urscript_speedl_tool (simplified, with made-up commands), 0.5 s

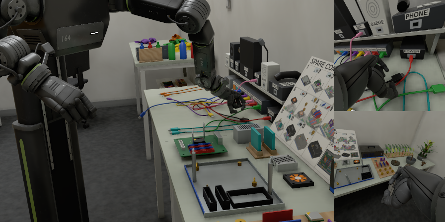R -188 257 797, 31 87 39, 78 0 -63, 8, tips 15 25 91, 15 55 92, 5 36 62, -8 34 56, -18 33 50. L 259 481 1458, 31 90 -31, -70 0 -71, 18, tips 13 -18 91, 14 -61 92, 5 -37 62, -8 -34 55, -18 -33 50. Base. Camera 519, -2 30 95, 100 6 0

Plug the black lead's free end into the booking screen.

right: speedl(in_tool([0.001, 0.000, 0.000, 0.00, 0.00, 0.00]), a=5)
right: rq_move(229)
right: set_thumb([0.000, 0.000, 0.000])
right: set_index([0.000, 0.000, 0.000])
right: set_middle([0.000, 0.000, 0.000])
right: set_ring([0.000, 0.000, 0.000])
right: set_little([0.000, 0.000, 0.000])
left: speedl(in_tool([-0.011, -0.013, 0.013, 0.00, 0.01, -0.02]), a=5)
left: rq_move(197)
left: set_thumb([0.000, 0.000, 0.000])
left: set_index([0.000, 0.000, 0.000])
left: set_middle([0.000, 0.000, 0.000])
left: set_ring([0.000, 0.000, 0.000])
left: set_little([0.000, 0.000, 0.000])
set_base([0.000, 0.000, 0.000])
